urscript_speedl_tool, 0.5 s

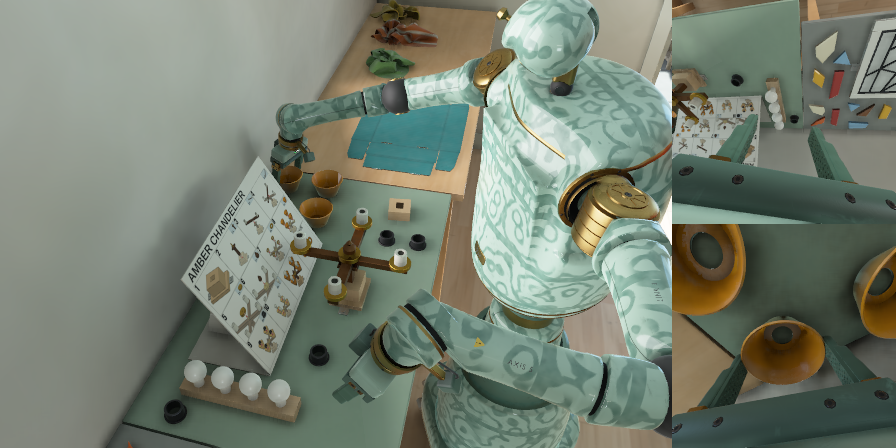R -171 999 1376, -16 98 11, -58 0 -81, 89. L 9 723 490, -39 88 28, -57 1 -82, 62. Base. Camera 1047, -2 66 76, 100 3 0

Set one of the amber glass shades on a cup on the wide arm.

speedl(in_tool([0.032, 0.050, -0.156, -0.02, -0.01, -0.03]), a=5) # right
rq_move(71) # right
speedl(in_tool([0.000, 0.000, 0.000, 0.00, 0.00, 0.00]), a=5) # left
rq_move(110) # left
set_base([0.000, 0.000, 0.000])
